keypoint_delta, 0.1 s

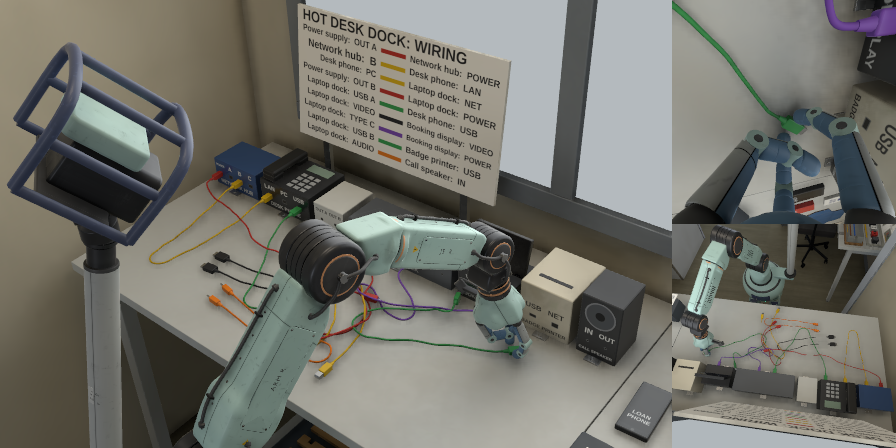R 247 1161 1199, 20 98 3, 96 -20 20, 31, tips 0 28 102, 18 11 147, -19 10 146. Base. Camera 1179, -4 58 81, 100 7 0

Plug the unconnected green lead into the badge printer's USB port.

R500491500496501499504499501i500500500m500500500 B500500500
